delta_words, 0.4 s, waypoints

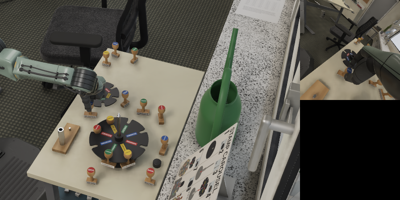R -166 1235 1231, 0 100 0, 14 0 99, 10, tips 19 36 149, 20 77 151, 8 52 89, -13 48 79. Camera 2032, 3 70 71, 100 -4 0

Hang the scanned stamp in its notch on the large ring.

R up 10 tipaway 0 close 10t501506498i501492497m500500496r500500496
